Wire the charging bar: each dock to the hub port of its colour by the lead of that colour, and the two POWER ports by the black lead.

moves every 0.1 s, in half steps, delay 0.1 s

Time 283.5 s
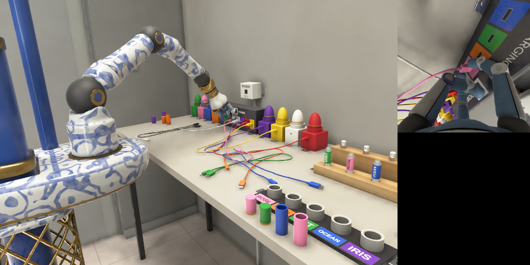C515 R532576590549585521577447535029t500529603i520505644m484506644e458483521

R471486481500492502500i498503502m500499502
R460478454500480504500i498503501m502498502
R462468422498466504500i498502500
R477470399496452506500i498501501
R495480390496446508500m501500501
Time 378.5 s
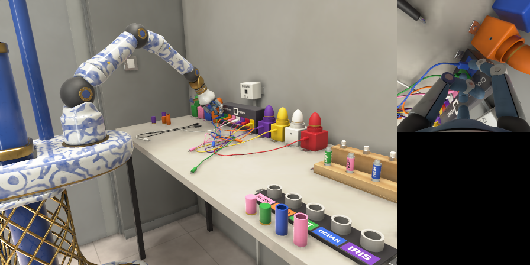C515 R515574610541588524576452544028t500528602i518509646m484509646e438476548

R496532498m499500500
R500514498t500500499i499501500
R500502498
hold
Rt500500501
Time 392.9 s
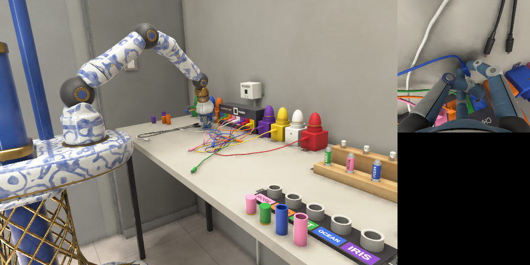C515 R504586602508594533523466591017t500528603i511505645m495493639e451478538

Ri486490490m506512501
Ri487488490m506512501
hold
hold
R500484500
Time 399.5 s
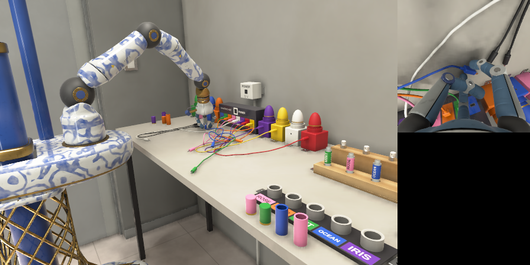C515 R502586599501594535503465594031t500528602i518510647m482510646e454478533

Ri500498499
Ri499499498
Ri499500497
Ri500502499
Ri496499500m505497500
Ri496499501
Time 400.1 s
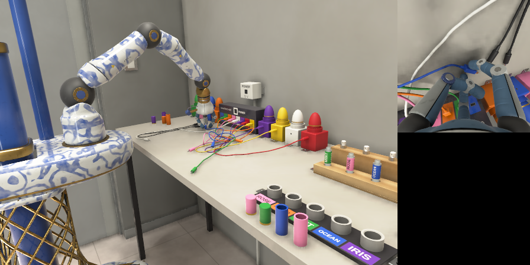C515 R502586599501594534503466594029t500528602i517510646m482510647e454478534

Ri496498501
hold
hold
hold
Ri498499500
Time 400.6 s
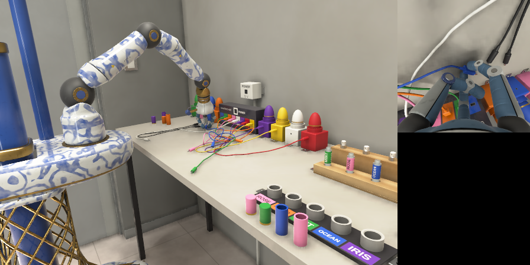C515 R502586599501594534503466594024t500528602i514508647m487508646e454478534

hold
hold
Ri498499499
Ri499500499
hold
Ri501500499
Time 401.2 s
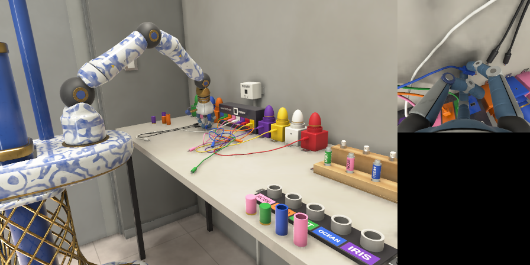C515 R502586599501594534503466594023t500528602i512507647m487508646e454478534

Ri498498499m504498500
Ri498498500m506497500
Rm506497500
Ri496499501m507496499
Ri494499500m508496497
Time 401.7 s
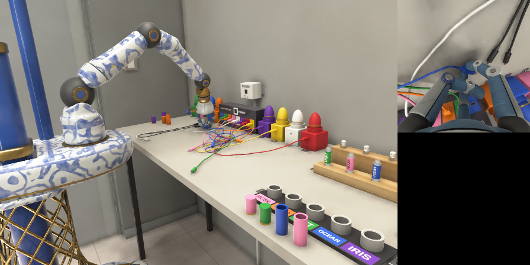C515 R503585599501594534503466594021t500528602i513506647m489506648e454478533

Ri491499499m508495496
Ri490499498m508496495
Ri489499496m508497493
Ri488499494m507500494
Ri488499492m507502494
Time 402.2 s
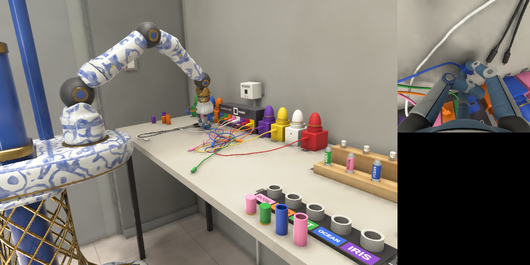C515 R502585599501594534503466594019t500528602i511506648m490504647e454478533

Ri490500493m508504495
Ri492500493m510505497
Ri492499494m512504498
Ri488495494m514499499
Ri479488484m522487485
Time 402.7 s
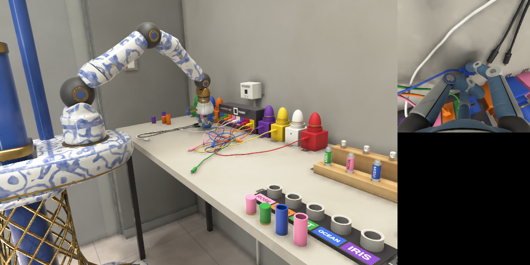C515 R502586599501594534503466594021t500528602i510507645m489510646e454478534

hold
Ri479494486m520489484
Ri480501489m519496487
hold
Ri480503490m518496488
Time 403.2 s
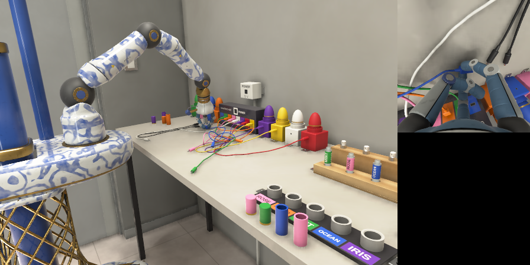C515 R502586599501594534503466594016t500528602i510497642m491503644e454478534

hold
hold
hold
R500484500
R500470500
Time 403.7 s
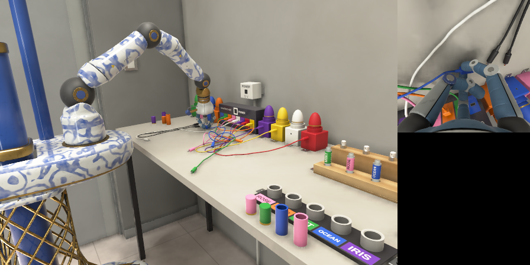C515 R502586599501594534503466594016t500528602i509498642m490504644e454478534

R500468500
R500478500
R500488500
hold
hold
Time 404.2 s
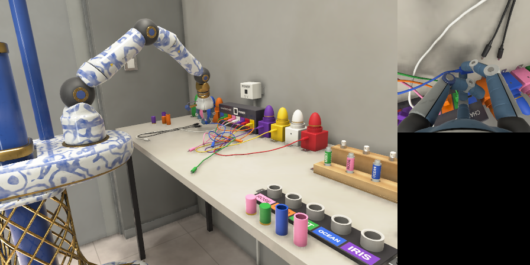C515 R502580599501594534503466594016t500528602i509498642m490504644e452475533

hold
R498502498502508492500
R496504494505516482500
R494506492507522474500
R494506492506526468500
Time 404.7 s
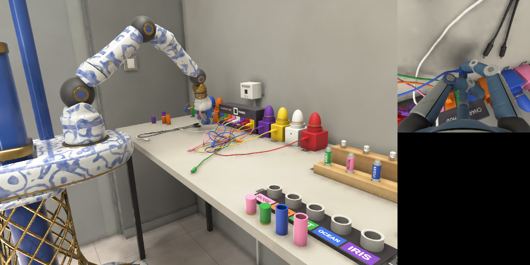C515 R502580598512593536507463593016t500528602i509498642m490504644e450472533

R494508492504530466500
R492508496504530464500
R494508496502530464500
R494506498500530464500
R496504502497524470500
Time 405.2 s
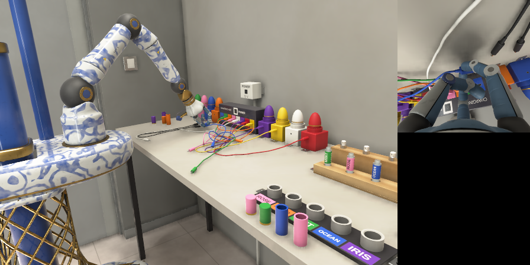C515 R501584596550581530520455587016t500528602i509498642m490504644e428469549

R498502504497518476500
hold
R498502500498504494500
hold
hold
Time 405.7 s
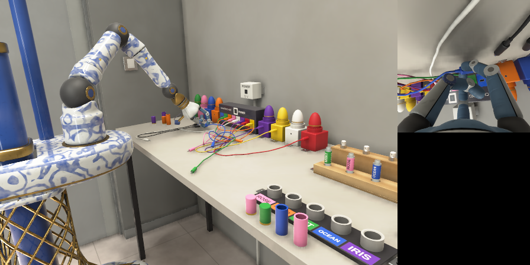C515 R501584596561575524522454586016t500528602i509498642m490504644e417474558

Ri494502498m508499495
Ri511507499m489506499
Rm489506498
Ri511506498m489506498
Ri510507503m491505501
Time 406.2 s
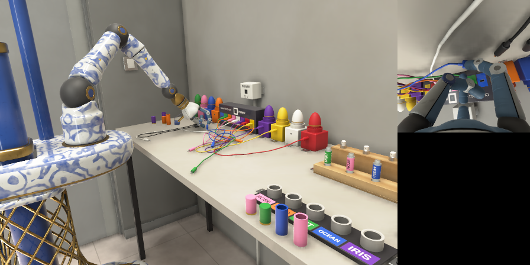C515 R501584596561575524522454586030t500528602i519504640m481509642e417474559

Ri502506505m498502504
Ri498505505m502500504
Ri496502503m504499503
Ri497501502m504499501
Ri498500501
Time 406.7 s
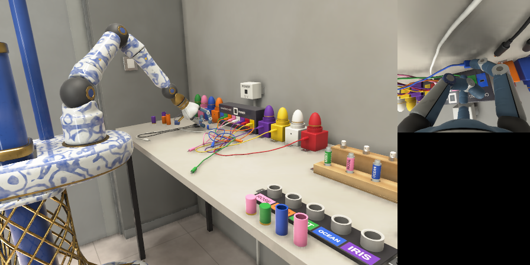C515 R501584596561575524522454586033t500528602i520510646m480511646e417474559

hold
Ri499500500
R500498500500500502500
R498490500500496510500
R496482500499488520500
R500482498496476538500
R506484498493466554500
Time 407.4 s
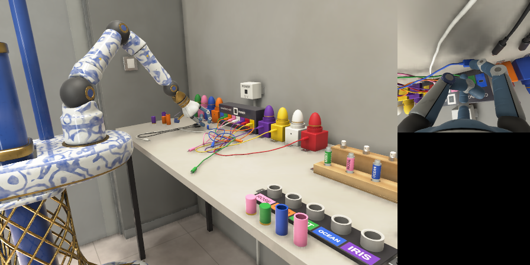C515 R500582597552581527522457588031t500528602i518510646m482511646e426468550

R512482499489462560500e610502419
R512482501487462555500e586530454
R504488502490472540500
R502494500495484524500
R500498500497494512500
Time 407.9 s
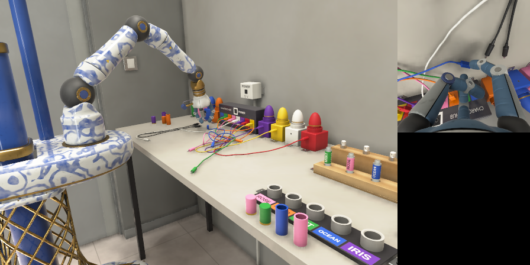C515 R501578596506596526511473596031t500528602i518510646m482511646e445473538

R500500500500498504500
hold
R500500498
R500496498
R500476498500502500500
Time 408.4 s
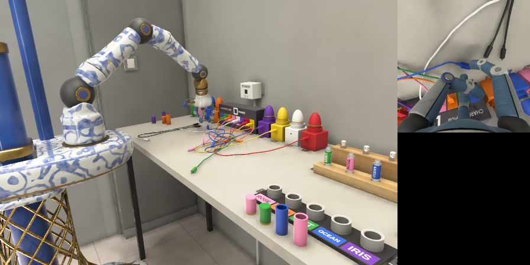C515 R501578596503597526510474596031t500528602i518510646m482511646e446473538

R504452492500506500500
R520442463500514500500
R538444428500522500500
R549460406500528502500
R553474398500532500500
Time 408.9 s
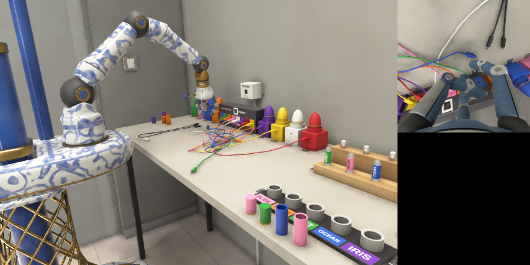C515 R507566586506596526521474594031t500528602i518510646m482511646e443465530

R555484397500536500500
R555488397500538500500
R555492397498538500500
R553492398498536500500e511498479
R555492399500534500500e515502479
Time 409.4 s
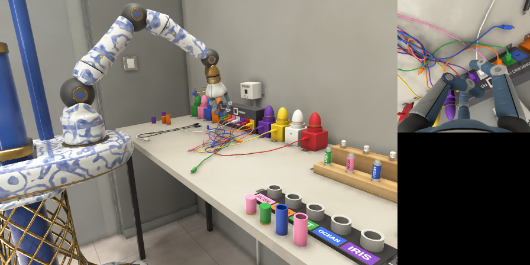C515 R521563559514597522551474582031t500528602i518510646m482511646e446463522

R555492399500532500500
R555494399498530500500
R551496406498526500500
R540502428500516500500
R524506455500508498500
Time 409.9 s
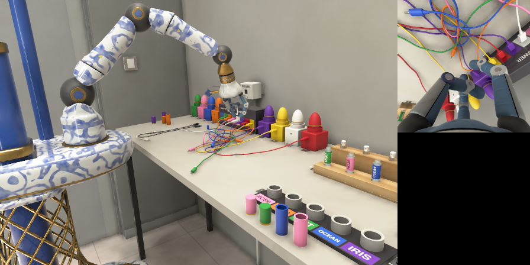C515 R534561535518597518570475567031t500528602i518510646m482511646e451464516

R511504479
hold
R500500500
hold
R496498504
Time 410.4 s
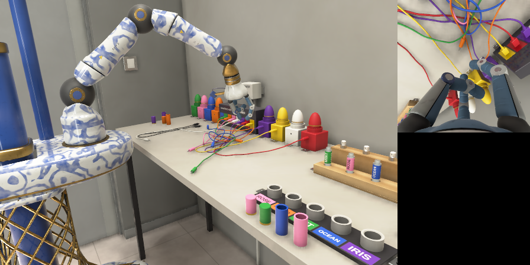C515 R538562529520597517572474564031t500528602i518510646m482511646e453466514

R483496513500500502500
R467496524498500502500
R446496541494500506500
R431494555492500510500
R423494560491502512500
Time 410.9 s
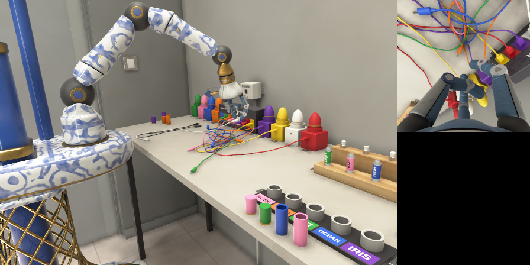C515 R529561535517598515573478565031t500528602i518510646m482511646e446461518

R427496555491502512500
R446498543494500508500
R465502528
R483502511500500502500
hold
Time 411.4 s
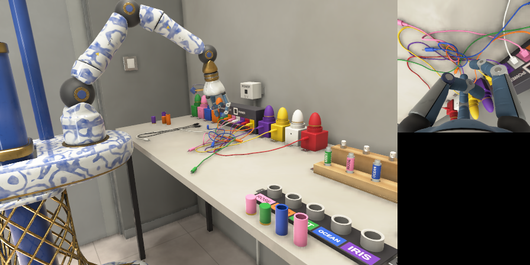C515 R514561546511599509574486565031t500528602i518510646m482511646e439458523

R500500500500500502500
hold
hold
R495502524500496498500
R489504554502488498500
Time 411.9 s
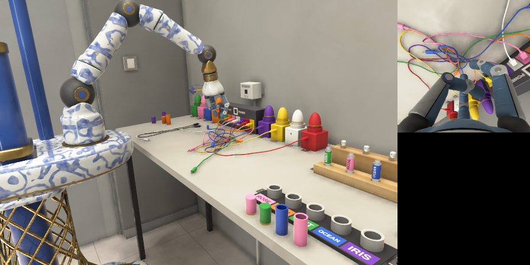C515 R514561546510599509574486565031t500528602i518510646m482511646e439459524

R482512583504472496500
R479520601508458492500
R477524609510448492500e507516520
R477524607512442493500e515520519
R481526605514442495500e523526515
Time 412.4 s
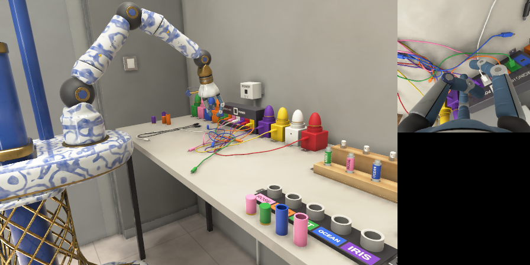C515 R509566571510598518548479585031t500528602i518510646m482511646e441462530

R481528605516442495500
R481534605514446497500
R481538597512454499500
R487542567510468498500
R494540532506484498500
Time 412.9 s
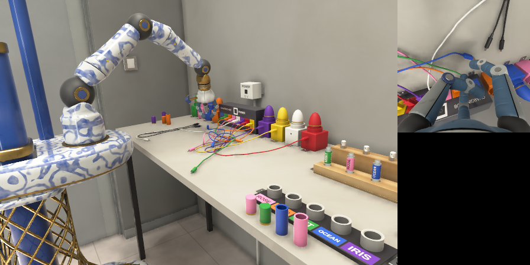C515 R504573596502595531507469595031t500528602i518510646m482511646e447471534

R500524508504494500500
hold
R500500498
hold
R500502498
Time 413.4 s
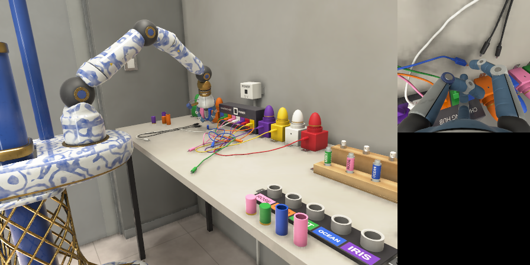C515 R503578600500594534500466594031t500528602i518510646m482511646e451476535

R504512492500504500500
R507524488500506500500
R502528490
R496522496500502498500
R490512498
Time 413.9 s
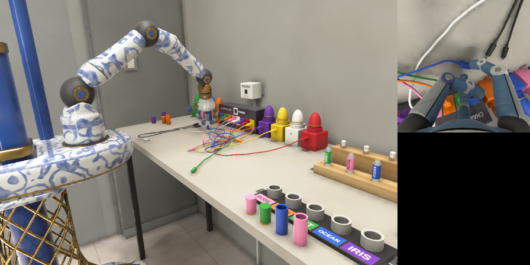C515 R504583598501594534502466594031t500528602i518510646m482511646e452477535

R488502499
R486500499
R486500501
R486500501
R486500499
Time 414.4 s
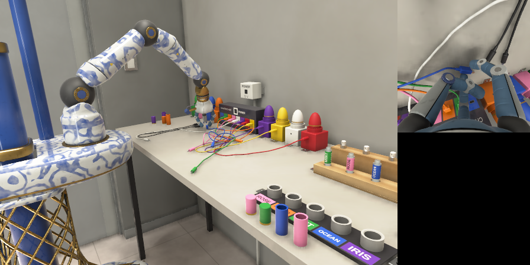C515 R501584598502594535502465594031t500528602i518510646m482511646e451476535

R488500499
R492498500
R498488500
R506478498
R514474497
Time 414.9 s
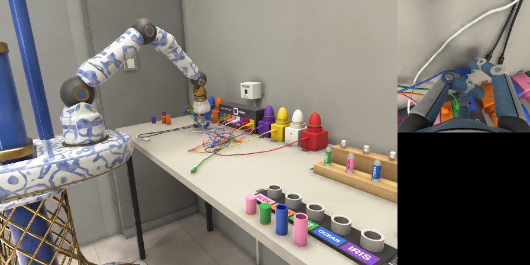C515 R499583598502594535502465594031t500528602i518510646m482511646e449473534

R516478497
R510486498
hold
hold
hold
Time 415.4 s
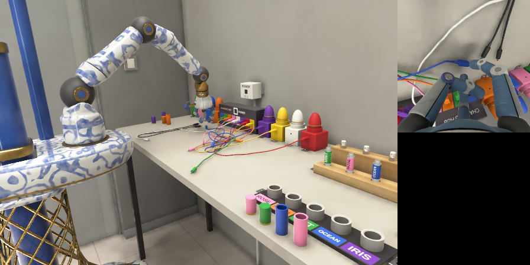C515 R501579598502594534502466594031t500528602i518510646m482511646e449473534

R516504503500486502500
R530510505500472502500
R526518501500478500500
R510516500
R504508500
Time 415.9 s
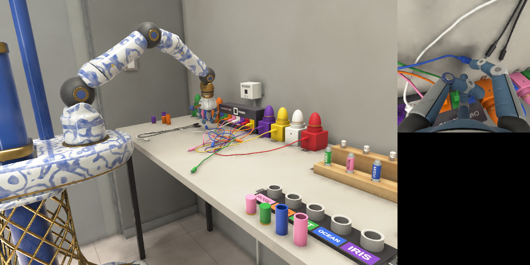C515 R506581598496594534490466593031t500528602i518510646m482511646e454479534

R510502500
R512498501
R512498501
R512502501
R512504501
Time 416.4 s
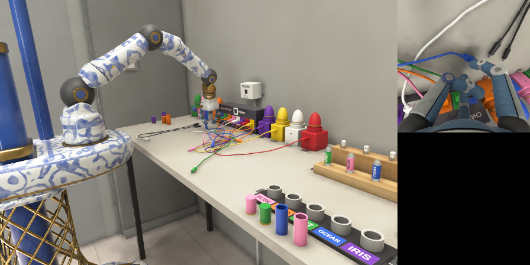C515 R508582598497594534490466593031t500528602i518510646m482511646e455481534

R510504500
R510506500m499500501
R508508502i500499501
R504508502i501499501
Ri503499502m494501502
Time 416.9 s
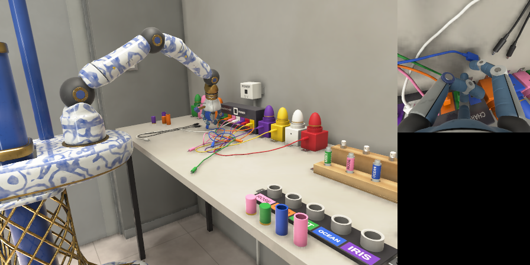C515 R510583599497594535490465593027t500528602i516510646m486510645e457483534

R500508500i505499502m489501503
Ri507500503m486502504
Ri510500503m482502504
Ri512500503m480502503
R502506500498500502500i514501502m480502502
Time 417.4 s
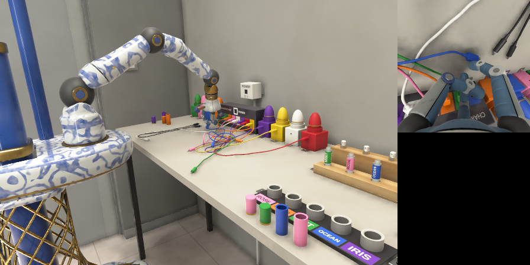C515 R510583599497594535490465593030t500528602i518510647m483511647e457483534

Ri509501500m481501501
Ri500502499m483501501
Ri490502496m486501501
R508502500i486501496m488502502
R508498500i492499499m489502503
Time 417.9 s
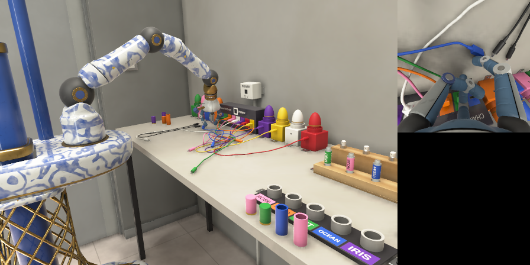C515 R509583599497594534489465593034t500528602i522512646m480510646e456482534

R502490500i498498501m491503504
R494482498m492503504
R486478495i501499501m495504503
R480478495m501501500
R484484495m506499497
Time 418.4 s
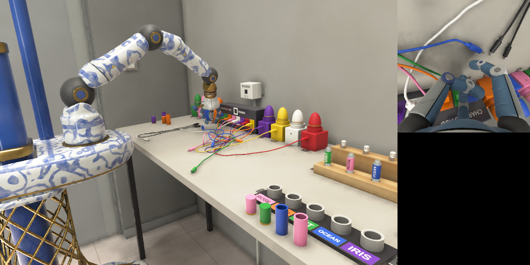C515 R508580598497594534490466593035t500528602i518511647m475512650e455480533

R492494498m506498497
Rm504498498
Rm502499499
hold
R492498500
R482500497
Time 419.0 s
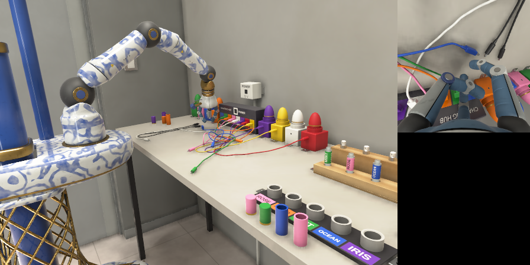C515 R506578597497594534490466593031t500528602i518511647m481511647e453477533

R472500495
R464504494500498500500
R468514496
R480526497500498500500e498504508
R490532498500498500500
